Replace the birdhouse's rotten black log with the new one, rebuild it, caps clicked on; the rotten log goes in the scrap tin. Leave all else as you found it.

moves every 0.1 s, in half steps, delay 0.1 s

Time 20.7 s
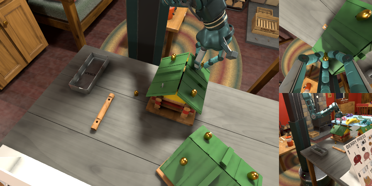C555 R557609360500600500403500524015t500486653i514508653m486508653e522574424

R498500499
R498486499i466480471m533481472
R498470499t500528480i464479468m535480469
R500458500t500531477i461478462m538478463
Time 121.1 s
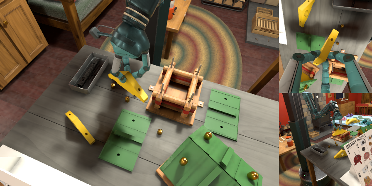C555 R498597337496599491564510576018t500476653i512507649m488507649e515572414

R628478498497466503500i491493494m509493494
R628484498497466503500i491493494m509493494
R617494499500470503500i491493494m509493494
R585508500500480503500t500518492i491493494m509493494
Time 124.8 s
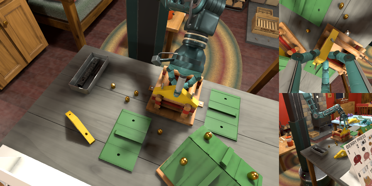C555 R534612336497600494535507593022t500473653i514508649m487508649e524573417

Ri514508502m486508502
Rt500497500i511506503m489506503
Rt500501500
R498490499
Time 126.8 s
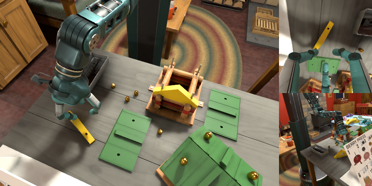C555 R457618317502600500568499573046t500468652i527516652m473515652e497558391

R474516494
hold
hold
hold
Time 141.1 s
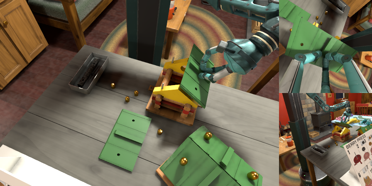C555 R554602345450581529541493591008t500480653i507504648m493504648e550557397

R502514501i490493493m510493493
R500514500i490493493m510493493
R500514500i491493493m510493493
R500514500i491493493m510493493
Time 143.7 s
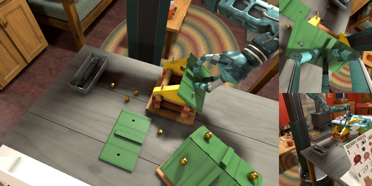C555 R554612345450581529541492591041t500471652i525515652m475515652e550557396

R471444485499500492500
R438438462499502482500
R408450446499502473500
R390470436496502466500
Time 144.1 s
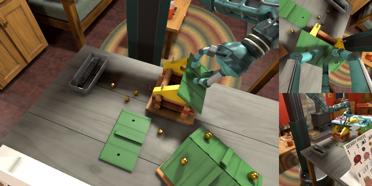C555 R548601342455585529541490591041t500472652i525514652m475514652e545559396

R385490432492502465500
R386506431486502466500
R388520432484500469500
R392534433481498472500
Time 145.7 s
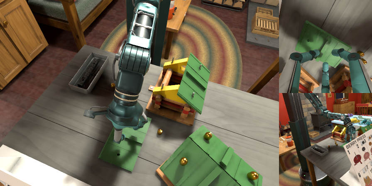C555 R492629307500600500535500594041t500472652i525514652m475514652e509558387

R501522498498500499500
R503540497500500497500
R501548498
R500544497
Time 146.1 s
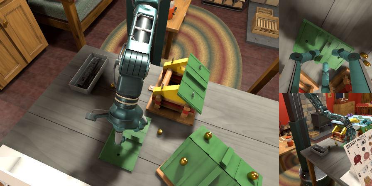C555 R493634307501600500535500594041t500472652i525514652m475514652e509557386

R500536497
R501524498
R501514498
hold
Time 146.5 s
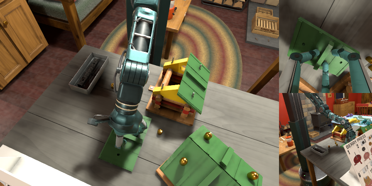C555 R493640307501600500535500594040t500472652i525514652m475514652e508553382

hold
R500506500
Rt500502500i499499500m502499500
Rt500508500i494496500m507496500
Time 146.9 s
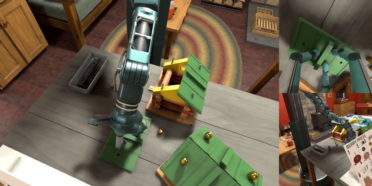C555 R493640307501600500535500594040t500472652i525514652m475514652e508553381

Rt500511500i491495500m510494500
Rt500512500i491495500m510494500
Rt500505500i491495500m504498500
Rt500499500i496498500m505497500
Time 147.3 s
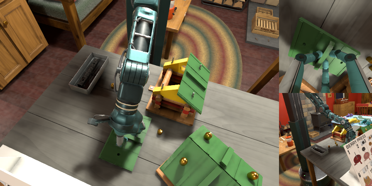C555 R493640307501600500535500594022t500482653i517510652m483510653e508553381

Rt500505498i496498498m506497497
Rt500512495i490494494m513492493
R500508500t500519491i483490489m519489488
Rt500519490i482489488m519489487
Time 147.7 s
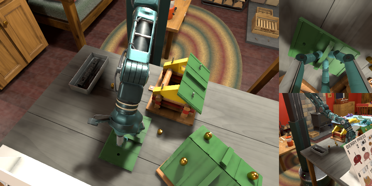C555 R493640307501600500535500594016t500482653i514508651m487508652e508553382

Ri484490490m518489489
Ri486491491m515490490
R500508500t500520490i489492493m513491492
Ri490492493m512491492
Ri490492494m511491493
Rt500521490i491492494m511490493
R500504500i491491494m510490493
R500478500i491491494m510489493
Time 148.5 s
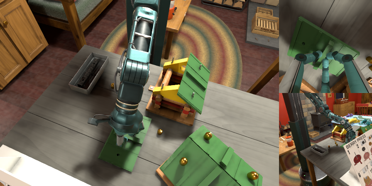C555 R493640307501600499535500594011t500481653i510506649m490506650e508553382

R503444500i492490494m510489493
R510404503t500522489i493490494m509489493
R521380512501500496500i494490495m507489494
R534374522502500494500i496491495m506489494
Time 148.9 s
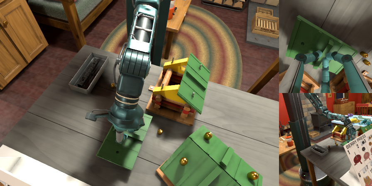C555 R494629307501600500535500594009t500480653i508505649m492504649e510559388

R546378532502498491500i496490495m505489494
R555390550500498487500t500523488i497490495m505489494
R560400566499500482500i497490496m504489495
R562416586496500473500i498490496m504488495
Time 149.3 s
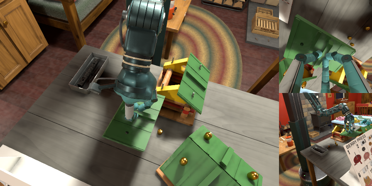C555 R503603314507600499534498594009t500480653i508505649m492504649e512563394

R562434602492500468500i498489496m503488495
R558458616489500460500i499489496m503488495
R554480621488500454500i499489496m502488495
R545516619489500453500i500489497m502488496
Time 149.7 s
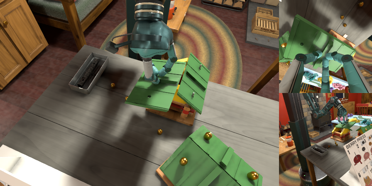C555 R516589333528596492534498594009t500480653i508505649m492504649e514570409

R535548606490500458500t500524487i500489497m502488496
R523566573493500471500i500489497m502488496
R514566537497500485500i500489497m501488496
R504546511i500489497m501488496
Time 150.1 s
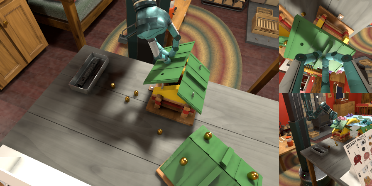C555 R525595354553583484533496594009t500480653i508505649m492504649e517576437

R500522500i500489497m501488496
R498506499i500489497m501488496
Ri500489497m501488496
Ri500489497m501488496
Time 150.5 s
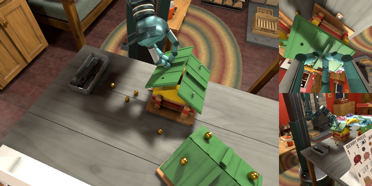C555 R526601356555582485533496594009t500480653i508505649m492504649e519576441

Ri500489497m501488496
Ri500489497m501488496
R501500498i500489497m501488496
Ri500489497m501488496
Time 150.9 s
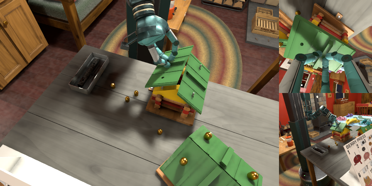C555 R526601356555582485533496594009t500480653i508505649m492504649e519576441

Ri500489497m501488496
Ri500489497m501488496
Ri500489497m501488496
R500504500503498497500i500489497m501488496
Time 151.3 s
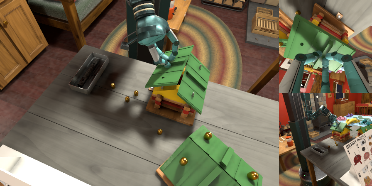C555 R526601356555582485533496594009t500480653i508505649m492504649e518576441

R500506500508492493500i500489497m501488496
R497508500511490493500i500489497m501488496
R498510499508494496500i500489497m501488496
R500512500i500489497m501488496
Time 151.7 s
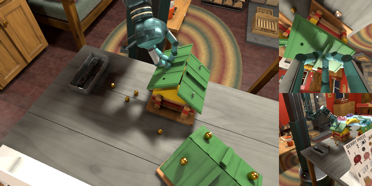C555 R526601356558581491529490595009t500480653i508505649m492504649e517576437

R502512501i500489497m501488496
R500512503i500489497m501488496
R500512500i500489497m501488496
R498514499i500489497m501488496
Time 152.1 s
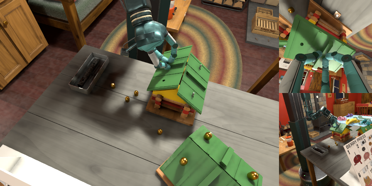C555 R526604356559581492528489595009t500480653i508505649m492504649e517576437

R498516499i500489497m501488496
R500522500i500489497m501488496
R502532501i500489497m501488496
R502534501i500489497m501488496
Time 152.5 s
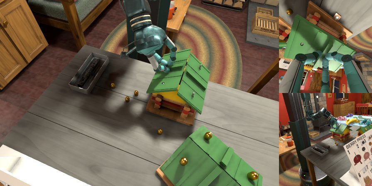C555 R526607356559581492528489595009t500480653i508505649m492504649e518576438

R500524500i500489497m501488496
R500512500i500489497m501488496
Ri500489497m501488496
R500506500i500489497m501488496
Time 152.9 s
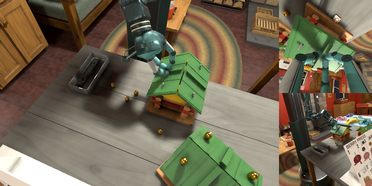C555 R526611356559580492528489595009t500481653i508505649m492504649e518576439

Ri500489497m501488496
Ri500489497m501488496
R500502500i500489497m501488496
Ri500489498m501488497
R501502498i500489497m501488496
Ri500489497m501488496
R500502500i500489497m501488496
Ri500489497m501488496
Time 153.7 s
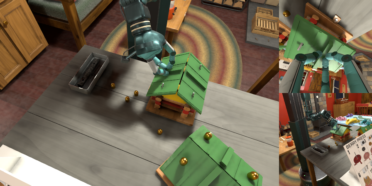C555 R526611356559581492528489595009t500481653i508505649m492504649e518576439

Ri500489497m501488496
Ri500489497m501488496
Rt500519491i498495499m503495498
Rt500507497i500497499m500497499
Rt500499500i501500500m499500500
Rt500499500i501501500m499501500
Rt500498500i502501500m498501500
Rt500498500i503502500m497502500
Rt500495499i507504501m492505501
Rt500495499i508505502m491505502
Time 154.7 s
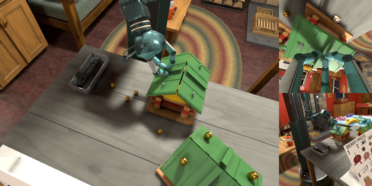C555 R526611356559581492528489595012t500478653i509505649m491505649e518576439

Ri508505503m491505503
Rt500499500i506503503
R500500500t500501500i504502502m496502502
R497490500
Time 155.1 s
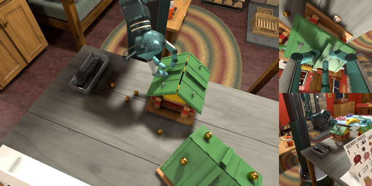C555 R526611356559581492528489595030t500473652i518511651m481511652e518576439

R487482500502502504500t500502500
R460490501506510515500
R431506503510516523500
R407526504513524531500
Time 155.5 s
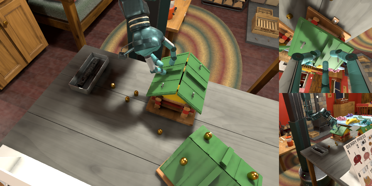C555 R522608356555583492531488594031t500475652i520512652m480512653e518576438

R393540506515528538500
R387548506516530541500
R385552505514532543500
R392556503514532543500
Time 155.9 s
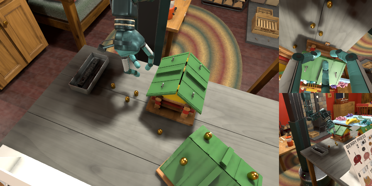C555 R500616358531595494551489585031t500476652i520512652m479512653e517576436

R401558502513530541500
R425552501509524530500
R450542501504516521500
R476526501
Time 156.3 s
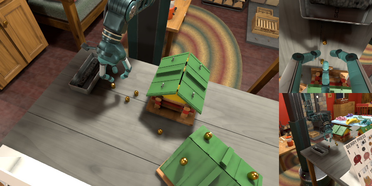C555 R479627359505600499570497572031t500476652i520512652m479512653e515575433

R493510502501502506500
hold
hold
hold
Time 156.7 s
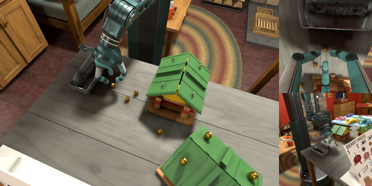C555 R476629360500600500572500569031t500476652i520512652m479512653e515575432

hold
R500504497
hold
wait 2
R500522500m501499500
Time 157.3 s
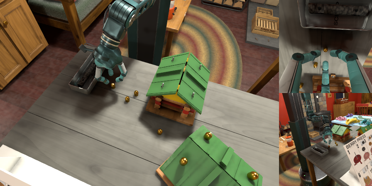C555 R476630359500600500572500569031t500476652i520512652m479512653e515575432

R497540500t500505498i494496497m507496497
R499548502501500498500t500502500i499499500m502499500
R500544500t500503499i496498499m504498498
R500534500t500508497i490494496m510494495
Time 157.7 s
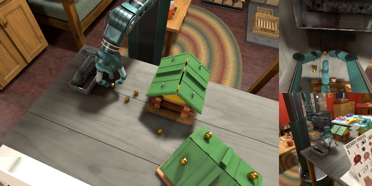C555 R476635360500600500572500569025t500478652i518510651m483510651e515575432

R500524500t500501500i499500500m501499500
Rt500505498i493496497m507496497
R500506500t500496503i506503504m493504504
Rt500497502i506503503m493504503
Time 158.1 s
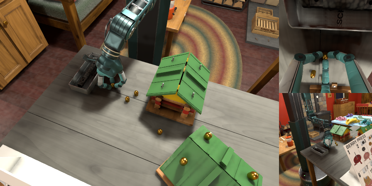C555 R476641360501600500572499569016t500482651i514508650m487508650e515575431

Ri507504503m492505504
Rt500501501i499500501m500500502
Rt500505500i495497500m504497500
Rm506496499
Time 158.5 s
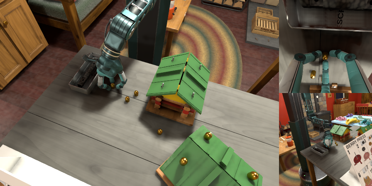C555 R476641360501600500572499569027t500480653i519511653m481511653e515575432

Rt500506500i494497499m507496499
Rt500505500i495497500
Rt500501499i498499499m502499499
Rt500516491i479488486m520488486
